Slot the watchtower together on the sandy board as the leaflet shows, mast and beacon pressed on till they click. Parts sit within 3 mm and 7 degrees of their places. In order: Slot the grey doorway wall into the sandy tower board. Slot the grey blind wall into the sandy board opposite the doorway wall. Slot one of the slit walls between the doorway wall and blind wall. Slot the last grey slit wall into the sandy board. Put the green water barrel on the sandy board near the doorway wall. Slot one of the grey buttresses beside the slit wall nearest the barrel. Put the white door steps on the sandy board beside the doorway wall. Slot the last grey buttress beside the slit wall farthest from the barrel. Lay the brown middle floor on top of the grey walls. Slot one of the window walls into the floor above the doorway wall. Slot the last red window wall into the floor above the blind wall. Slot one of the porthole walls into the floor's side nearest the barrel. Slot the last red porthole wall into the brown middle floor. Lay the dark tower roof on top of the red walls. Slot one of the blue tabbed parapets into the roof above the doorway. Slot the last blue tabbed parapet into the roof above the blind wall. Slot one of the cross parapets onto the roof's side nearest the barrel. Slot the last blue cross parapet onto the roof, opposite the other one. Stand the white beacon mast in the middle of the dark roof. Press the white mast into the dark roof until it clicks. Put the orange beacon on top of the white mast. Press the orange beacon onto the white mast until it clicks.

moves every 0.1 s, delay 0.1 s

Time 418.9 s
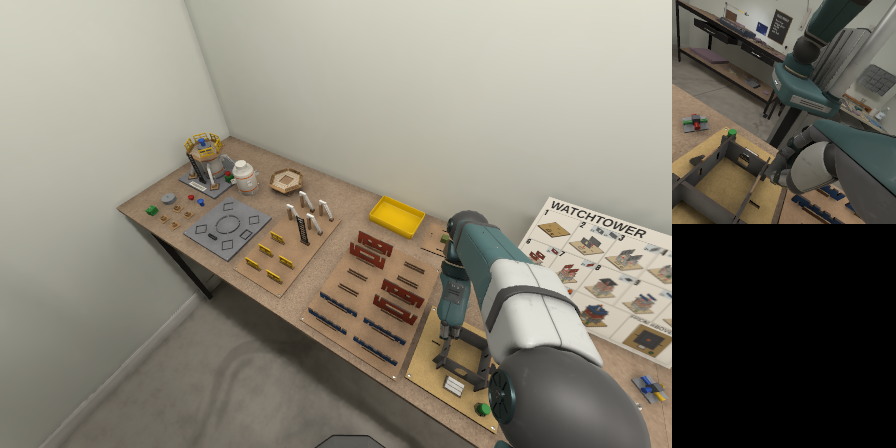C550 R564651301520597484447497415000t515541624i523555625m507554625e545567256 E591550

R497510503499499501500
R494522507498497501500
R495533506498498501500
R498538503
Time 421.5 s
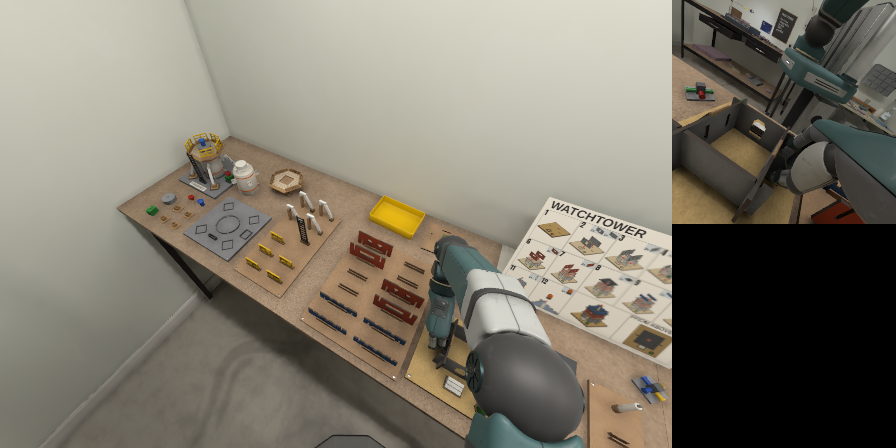C550 R563674302518597483449494414000t515541624i524555625m507554625e547580263 E591550

R500504500
hold
Rt501516494
hold
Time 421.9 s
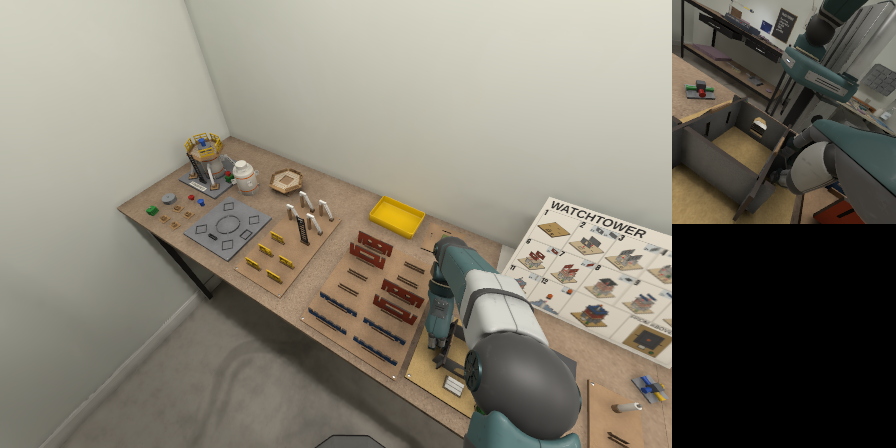C550 R564675302518597483449494414000t515541624i524555625m507554625e547581264 E591550

hold
R500502500t502520492i498490496m499488494
R501504500t502521491
R501505499t502522491
R500505499m497487493
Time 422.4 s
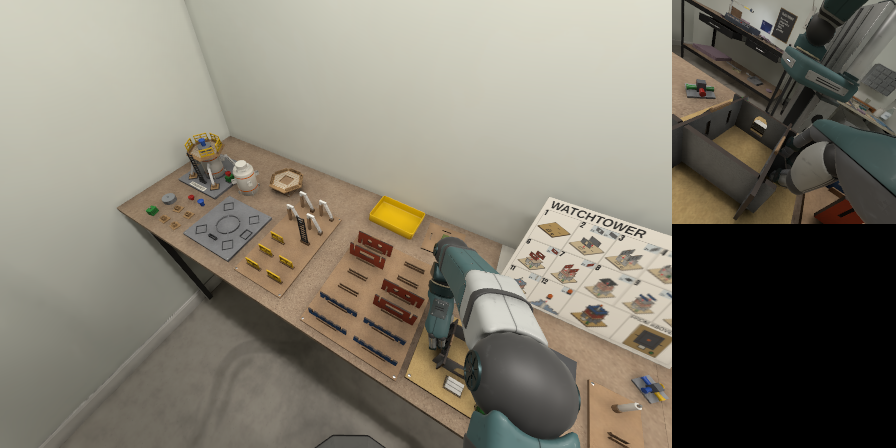C550 R564676302517597483449494414000t516541624i525554625m508554625e547581264 E591550

hold
hold
R500505500m499489494
hold
hold
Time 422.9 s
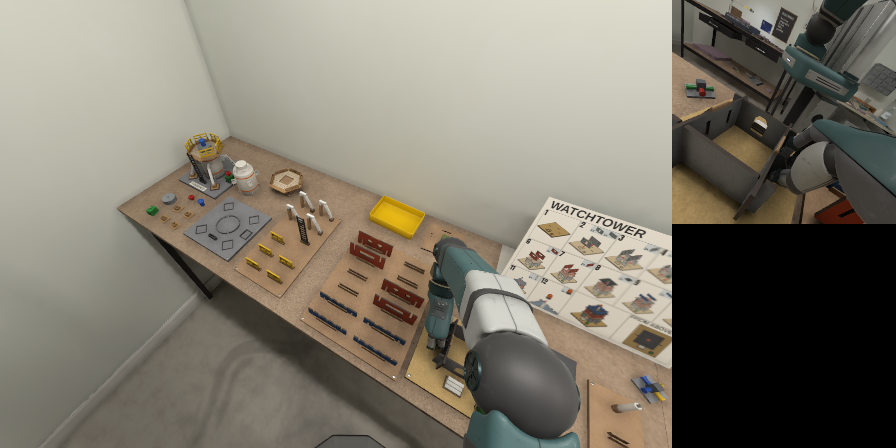C550 R564676302518597483449494414000t516541624i525554625m505554625e547581264 E591550

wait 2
R501503499
R501501499t501516494i498493497m500492496
Rt500506498i499497499m500497499
Rt500499500i500501500m500501500
Rt500497500i500503500m500503500
Rt500495500i500505500m500505500
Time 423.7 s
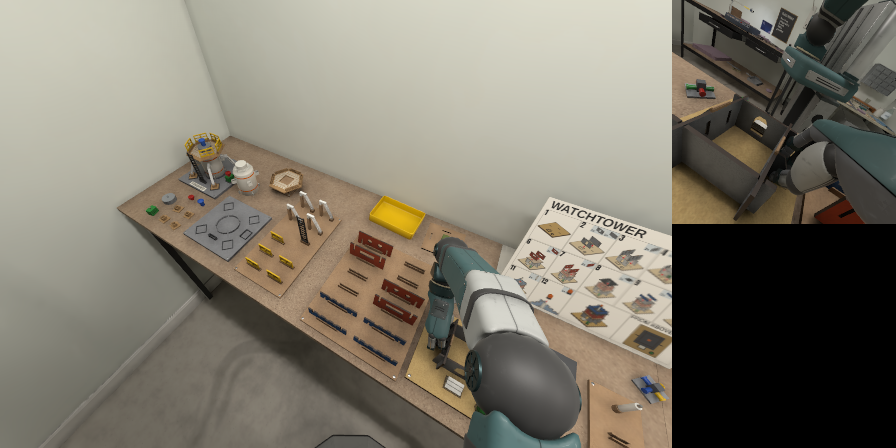C550 R564676302517597483449494414001t516539625i525555625m506555625e547581264 E591550

R500501500t500493500i500507500m500507500
Ri499504500m500505500
Rt500497500m501502500
hold
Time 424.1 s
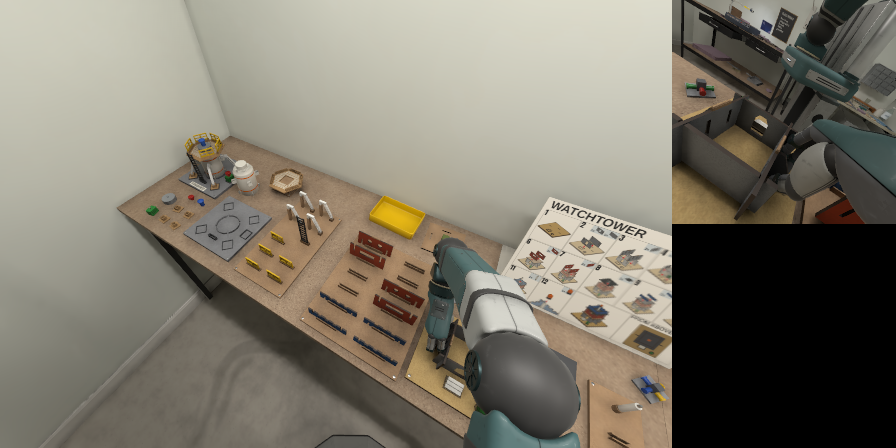C550 R564676302517597483449494414014t516532625i524561625m506561625e547581264 E591550

hold
R500485500
R500471500
R500461499
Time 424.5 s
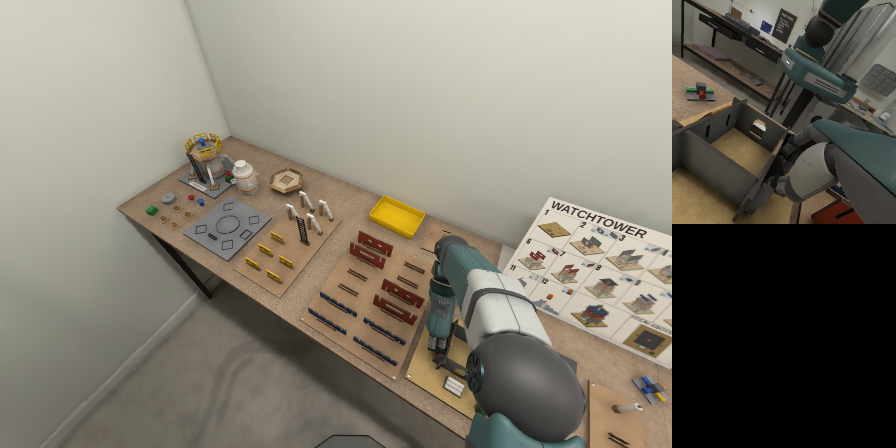C550 R564670302517597483449494414014t516532625i524561625m507561625e547578262 E591550

R501460500500501499500t499494500i500505500m500506500
R503471503501504497500t499490500i500510500m500510500
R505485505502507494500
R507496508503510491500t500494500
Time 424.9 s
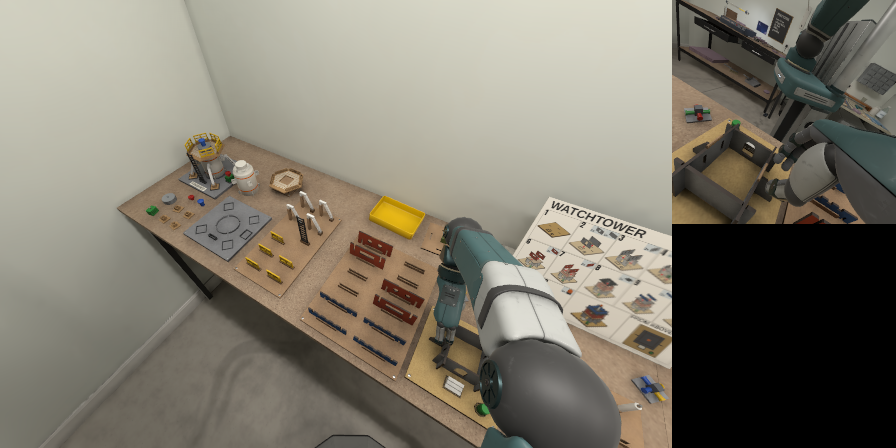C550 R565658303520597483446497416027t515526625i524568625m507568625e546572259 E591550

R509501510504512490500
R510501511504513489500
R510500511505514489500
R510499511505515489500
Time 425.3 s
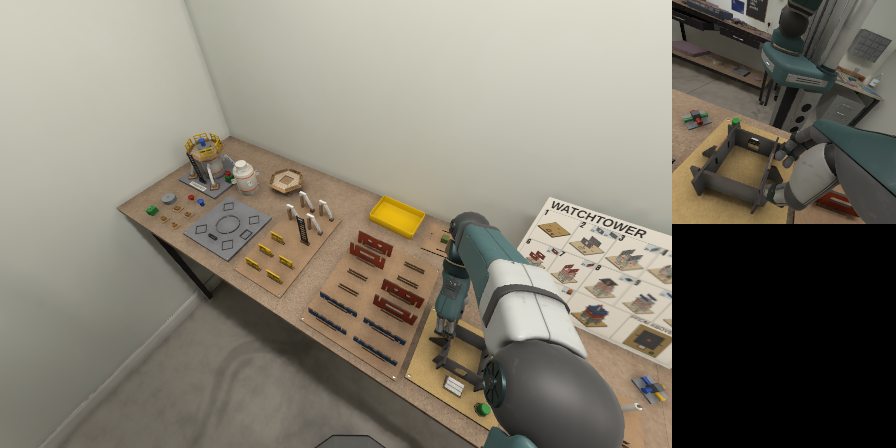C550 R569658307532593484432511428034t515522625i524571625m507571625e547573259 E591550

R510498511505515489500
R510498511505515490500
R510499511505515491500
R510501511505515491500
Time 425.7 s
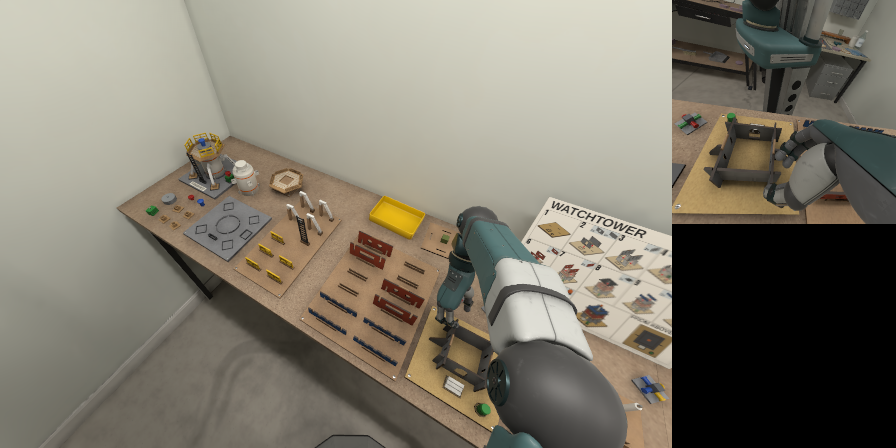C550 R574657312543589482420527446034t515522625i524571625m507571625e549573259 E591550

R510502511505515491500
R510502511505515492500
R510503511506515492500
R511503511506516492500
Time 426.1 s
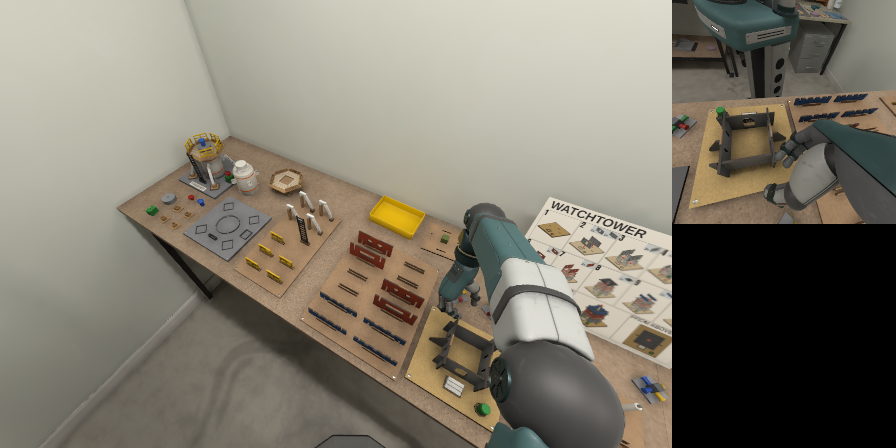C550 R579658317550584477415543471034t515522625i524571625m507571625e551576260 E591550

R511503511505516492500
R511503512505516493500
R511503511506516493500
R511503511506516493500
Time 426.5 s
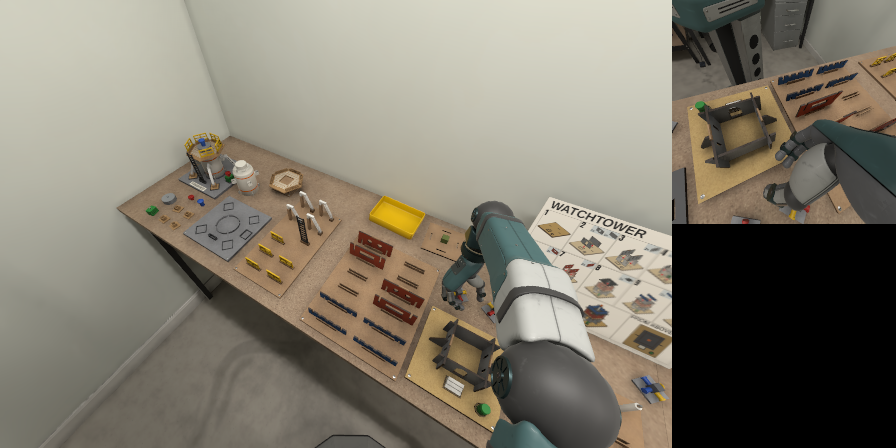C550 R584659321552580471415553493034t515522625i524571625m507571625e553578261 E591550

R511503511506517494500
R511503511506517494500
R511503511506516495500
R511502511506516495500
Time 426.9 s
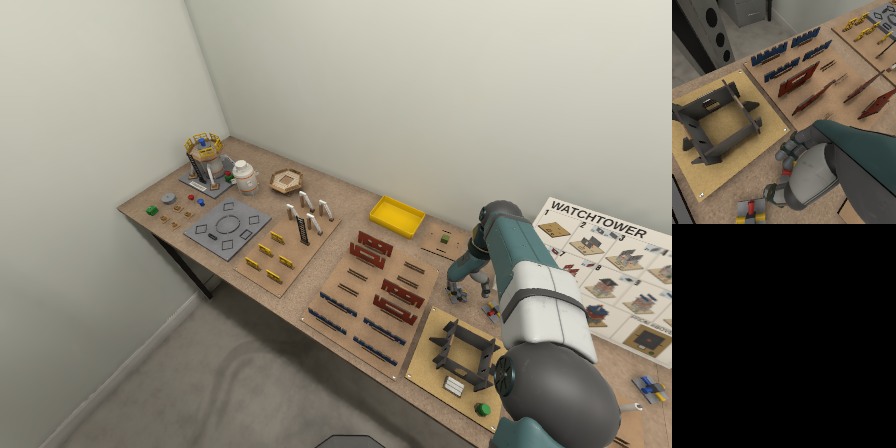C550 R588660326551578465422559519034t515522625i524571625m507571625e555581261 E591550

R512503512506517495500
R512503511507517496500
R512502511507516496500
R511502511507516497500
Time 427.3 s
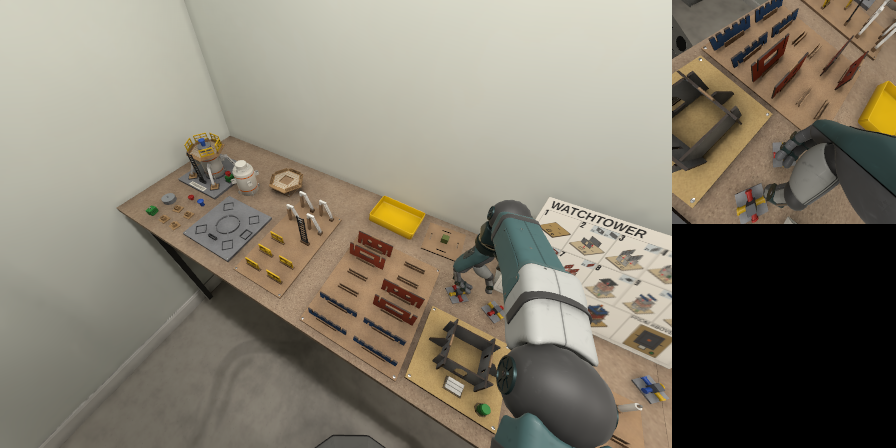C550 R594661332546579459436561546034t515522625i524571625m507571625e558585262 E591550

R511503511507517497500
R512503511507517497500
R512502510507517498500
R512502510507517498500
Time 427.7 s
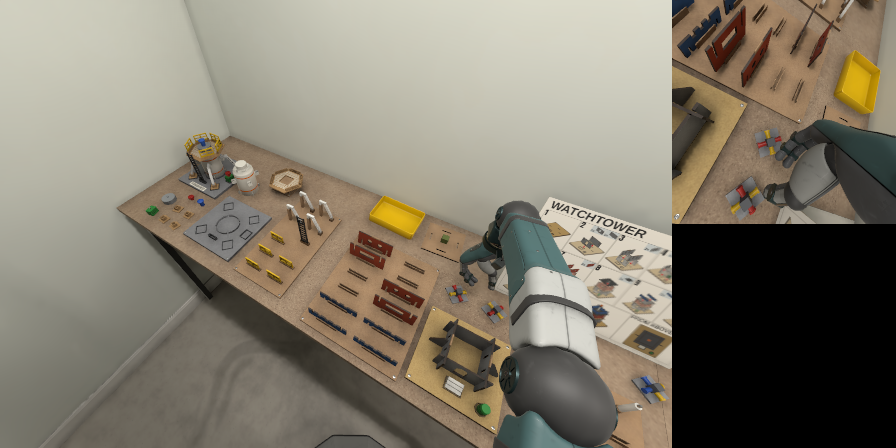C550 R599663336538581456453558567034t515522625i524571625m507571625e560588262 E591550

R512502511507517498500
R512502511508516498500
R512502510508516499500
R512502509508517499500
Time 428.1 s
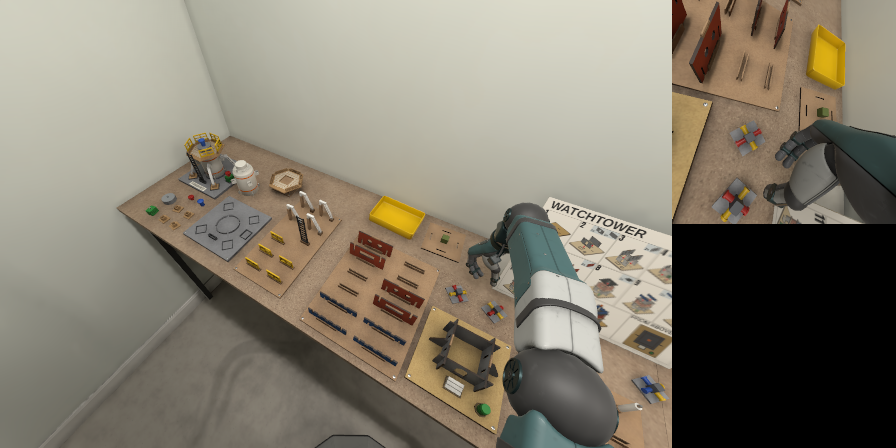C550 R603664340530585456471552581034t515522625i524571625m507571625e562589262 E591550

R513503510508517500500
R512502510508516500500
R511502510508515500500
R509502507506512500500
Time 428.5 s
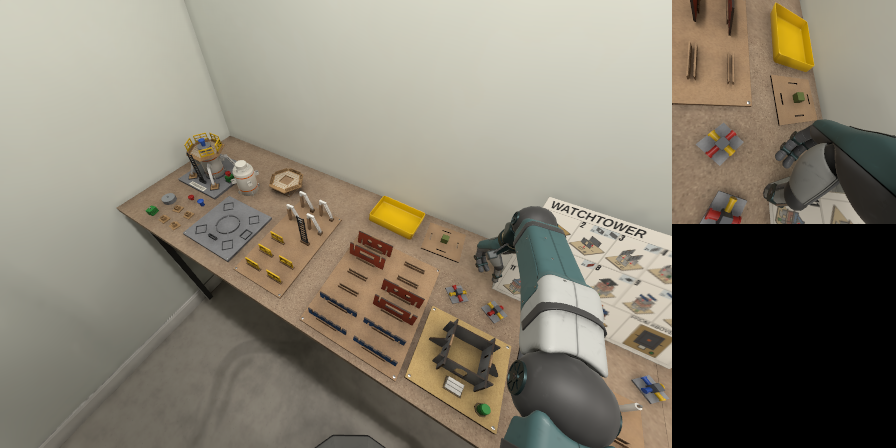C550 R608665345519590460493542591034t515522625i524571625m507571625e564591261 E591550

R506501505505508500500
R503500502503504500500
R501499500
hold
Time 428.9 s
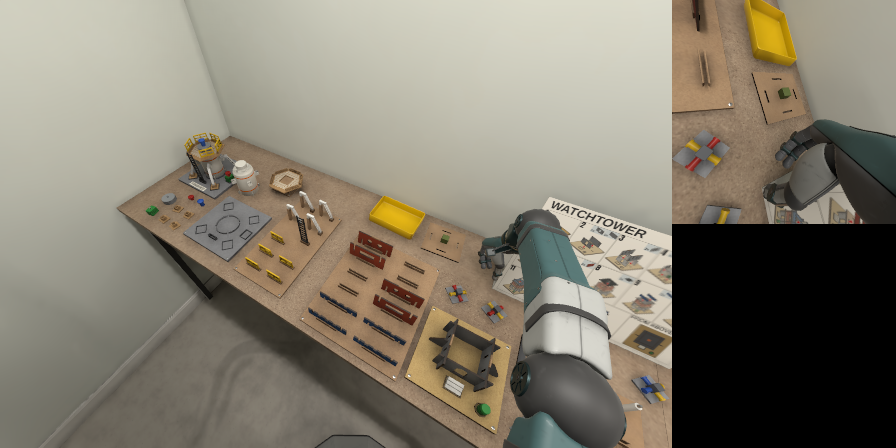C550 R610666347515592464503536593034t515522625i524571625m507571625e565592261 E591550

hold
B500500501
B503500510
B509500527
R499501501 B514501546
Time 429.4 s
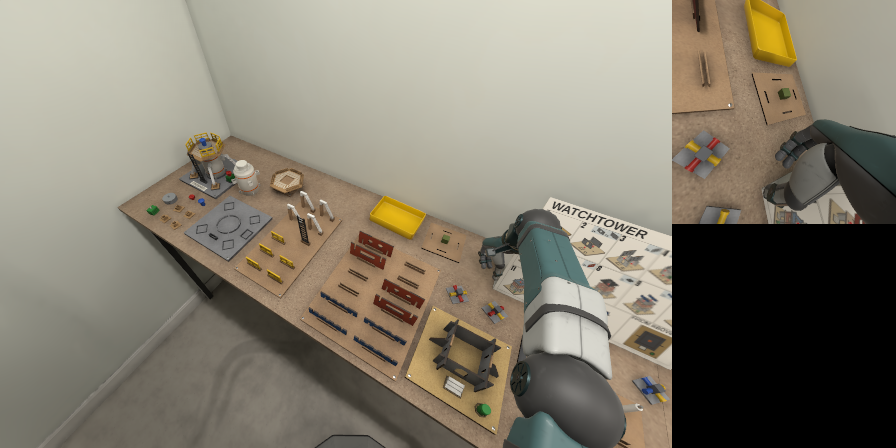C550 R610665347515592464503536593034t515522625i524571625m507571625e565592262 E591550

B518501557
B518501559
R500499499 B517501553
B513501541
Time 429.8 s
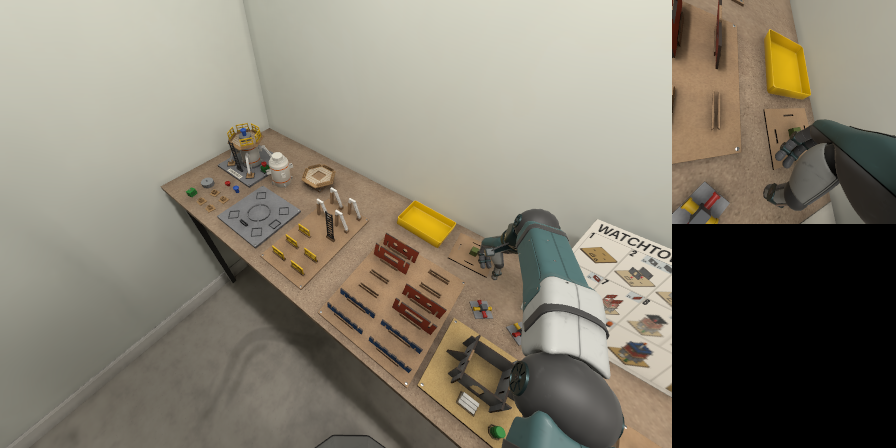C550 R610666347515592464503536593034t515522625i524571625m507571625e564592262 E591550

R500499500 B507500522
R501500499
R501500499
hold
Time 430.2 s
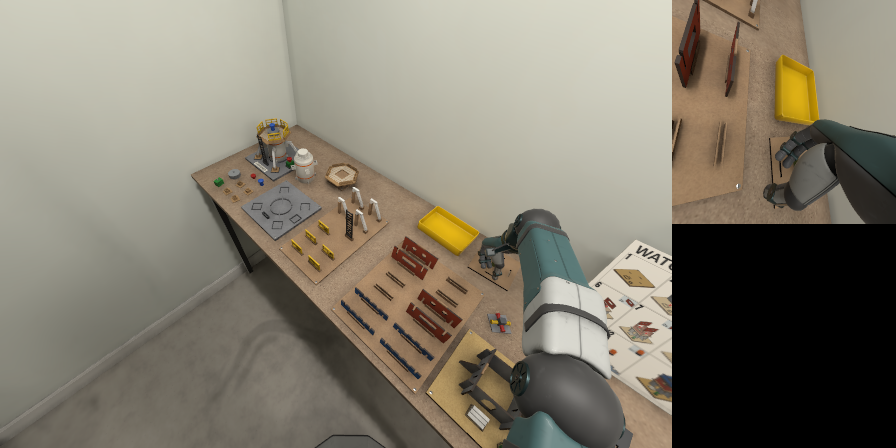C550 R610666347515592464503536593034t515522625i524571625m507571625e565592261 E591550

hold
hold
hold
R503499502502504500500
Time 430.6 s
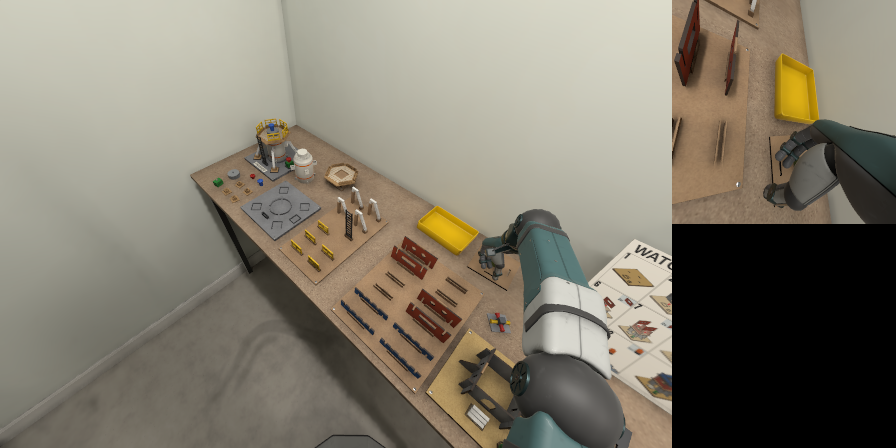C550 R610666347515592464503536593034t515522625i524571625m507571625e565592261 E591550

R507499505505509501500
R510499507507512501500
R511499508508514501500
R511499509509516502500
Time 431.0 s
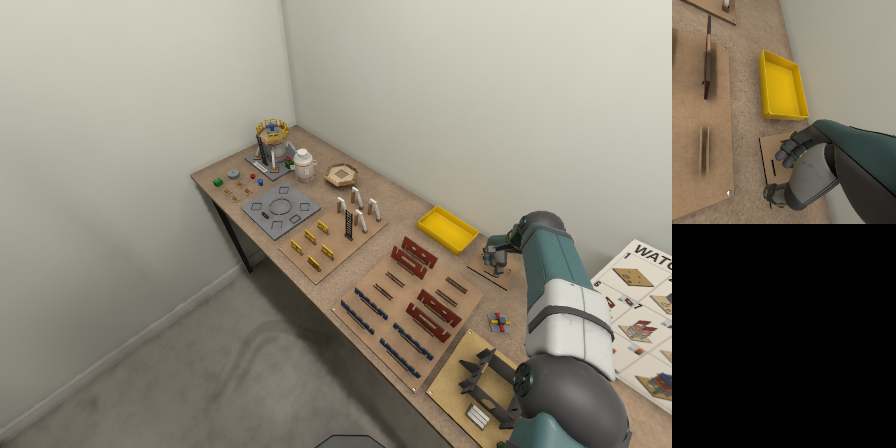C550 R613665350509595469516529594034t515522625i524571625m507571625e566592261 E591550

R512499509509516502500
R512499509510515502500
R512498509510515502500
R512498509510515503500
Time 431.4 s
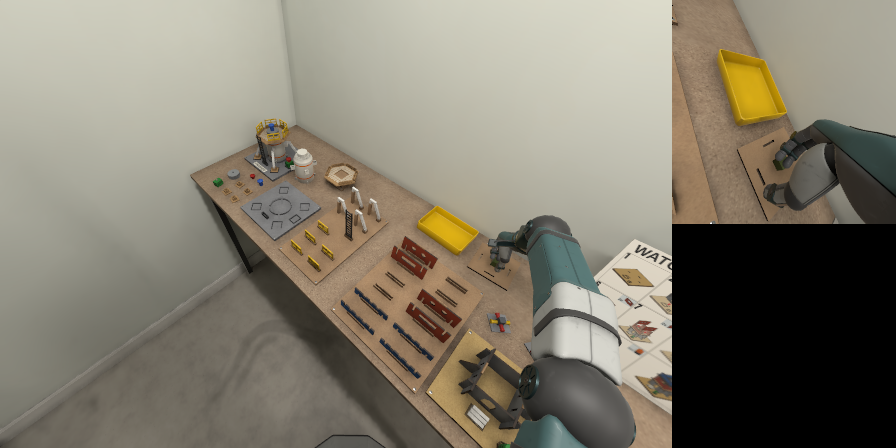C550 R618665355499599483540516590034t515522625i524571625m507571625e568592260 E591550

R513499509511515503500
R513499509511515503500
R512499509511514503500
R510501508510512503500
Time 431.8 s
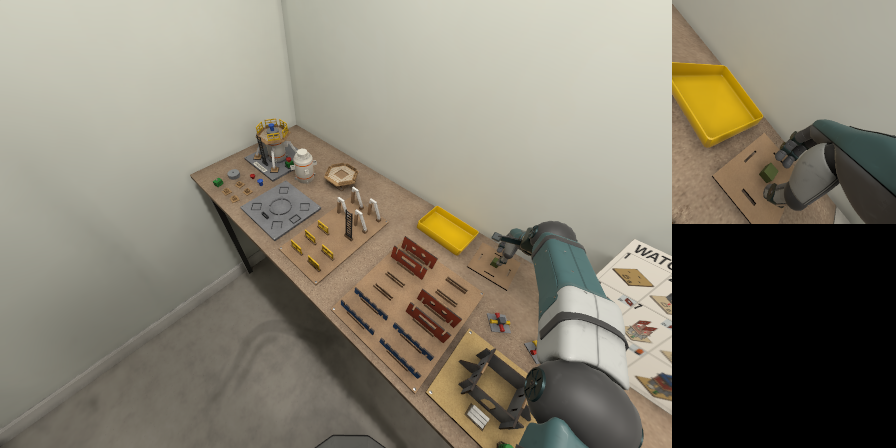C550 R623665359493600498556506582034t515522625i524571625m507571625e569593259 E591550

R509503506508511503500
R506506503505507502500
R503510501
R500508500
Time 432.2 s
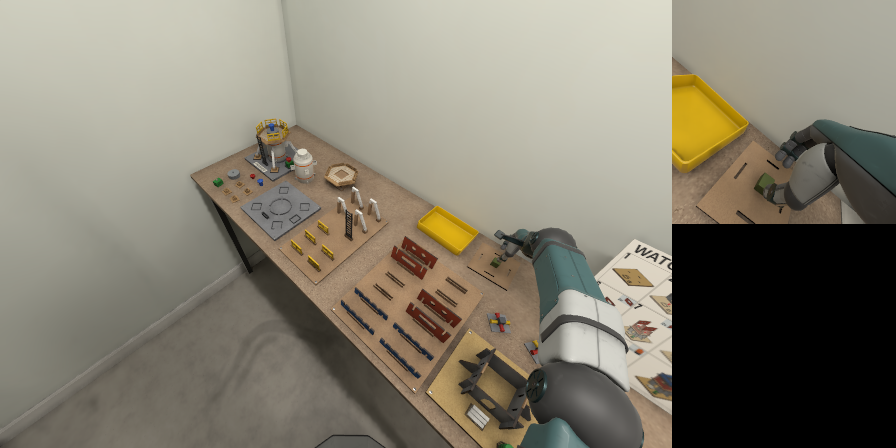C550 R626667362489599509567500575034t515522625i524571625m507571625e570595259 E591550

hold
hold
hold
R500507500
R501515500
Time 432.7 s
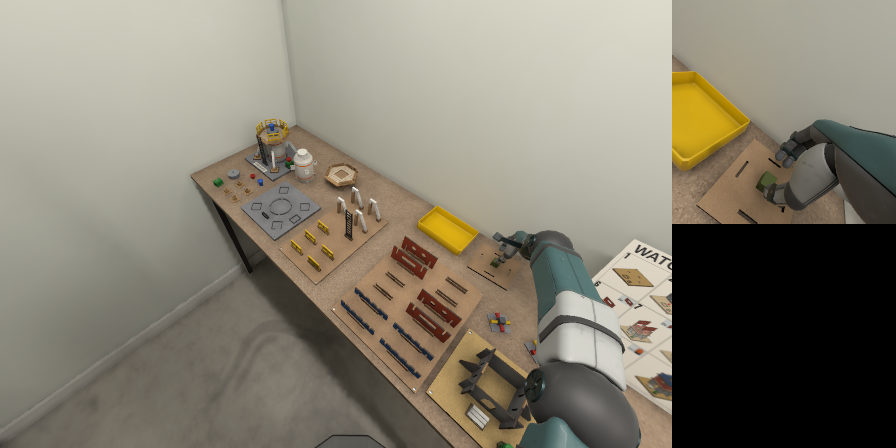C550 R626668362490599509566500575034t515522625i524571625m507571625e571596259 E591550

R501519501
R500519500
R500516500
R500513500
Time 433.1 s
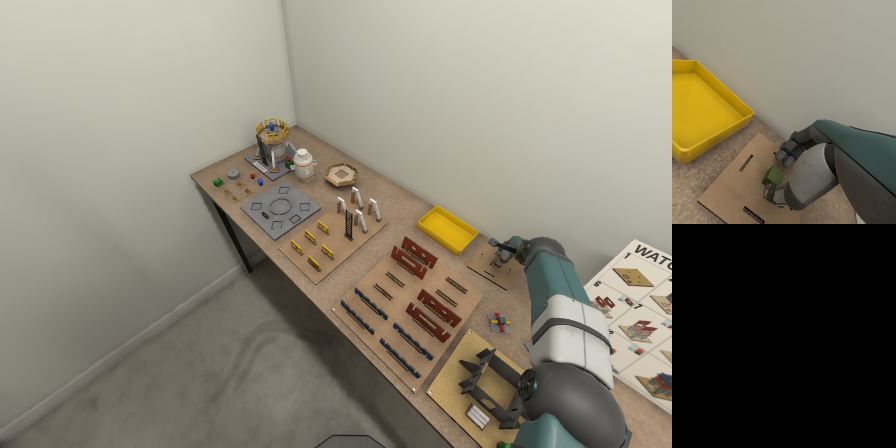C550 R626676362489599509566500575034t515522625i524571625m507571625e571601260 E591550

R500507500
hold
hold
Rt500506500i500496500m500495500
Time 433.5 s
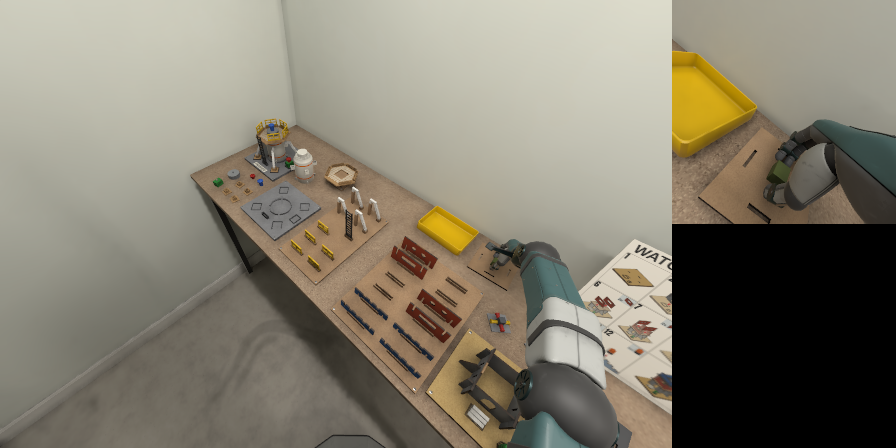C550 R626679362490599509566500575034t515522625i524571625m507571625e571602260 E591550

hold
Rt500506500i500496500
Rt500505500i500496500m500495500
Rt500505500i500496500m500495500
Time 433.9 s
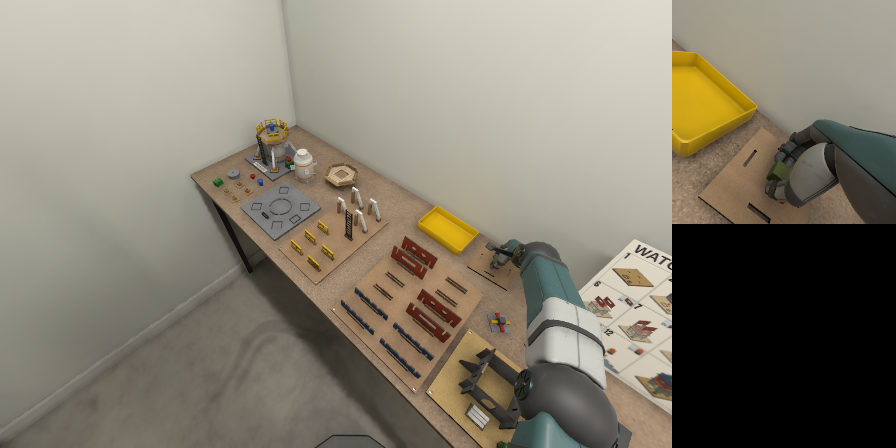C550 R626679362490599509566500575025t515528625i524568625m507567625e571602260 E591550

Ri500496500
Rt500499499i500496500m499500500
Rt500503499i499500500m500499500
Rt501510497i499497499m500496499
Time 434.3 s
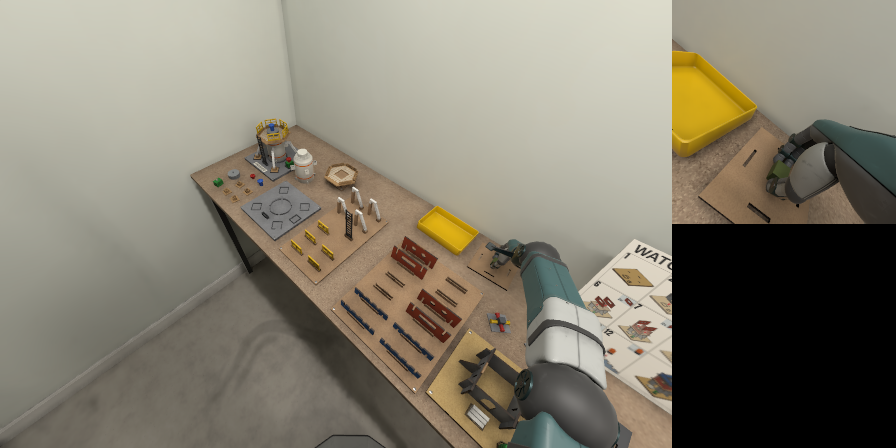C550 R626679362490599509566500575020t515529625i524564625m506564625e571602260 E591550

Rt502517495i499495498m500494498
Rt502521494i499492498m499492497
Rt501519494
hold
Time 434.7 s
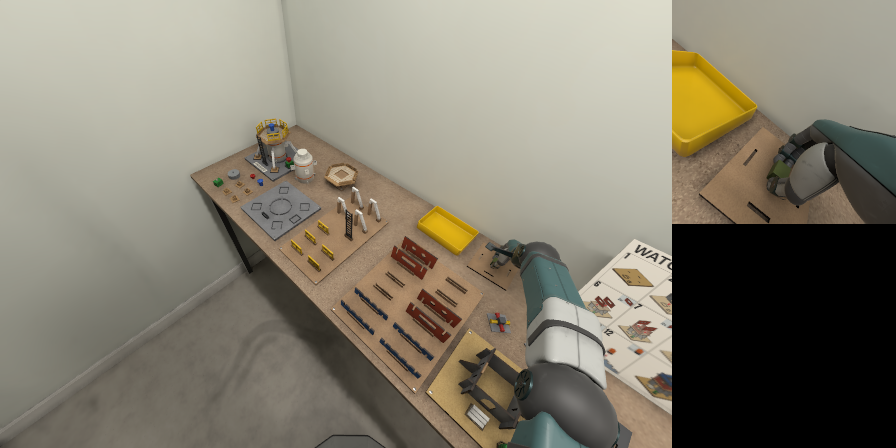C550 R626679362490599509566500575017t515531624i523564625m507563625e571602260 E591550

Ri499491497m500492497
hold
R500499500
R500490500
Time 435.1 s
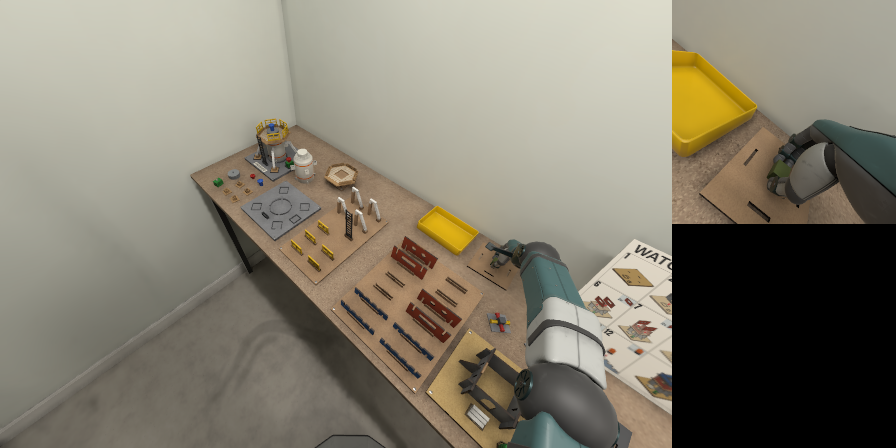C550 R626679362490599509566500575017t515532624i523564625m506563625e571602260 E591550

R500478500
R498468499
R495466496500499500500
R486474490
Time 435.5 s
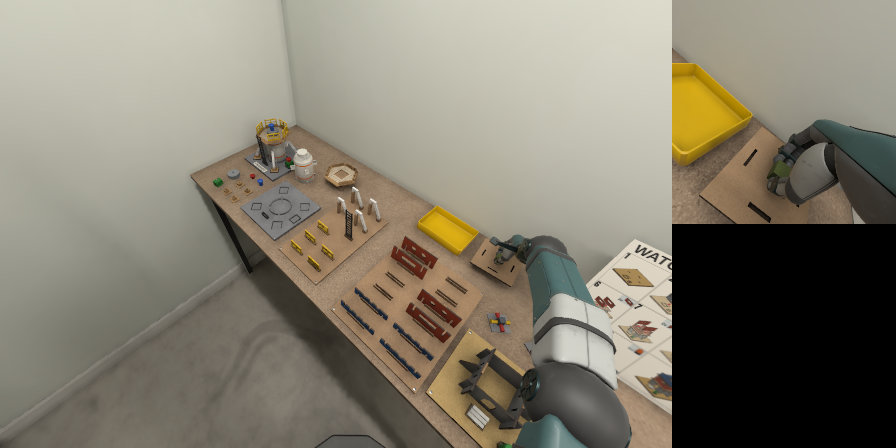C550 R626671362490599509566500575017t515532624i524564625m507564625e571597259 E591550

R475485482500498500500
R465491474500497500500
R459492469500497500500
R456492468499496501500
